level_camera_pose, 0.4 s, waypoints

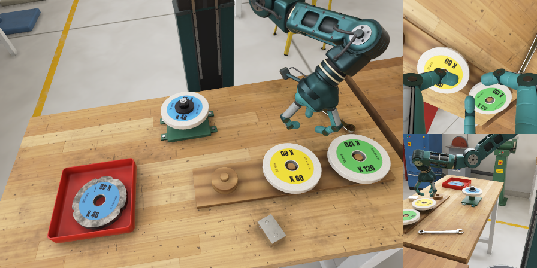R 224 563 470, 0 100 0, 98 0 21, 43, tips 0 -30 136, 26 15 137, -26 15 136. Base. Camera 697, -7 77 63, 100 9 0
R556641367500600500598500521043t500500500i500500500m500500500 B500500500

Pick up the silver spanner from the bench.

R555640368500600500598500520043 B508500515
